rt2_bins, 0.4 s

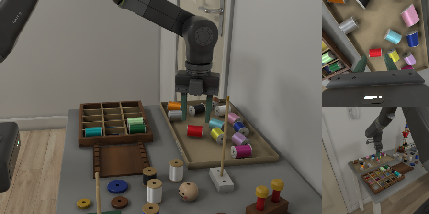R 655 -91 63, 0 0 -100, 91 -41 0, 51. Base. Camera 357 -985 471, 20 90 -38, 98 -22 1

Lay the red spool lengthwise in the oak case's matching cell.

0 128 128 126 128 128 128 136 128 128 128
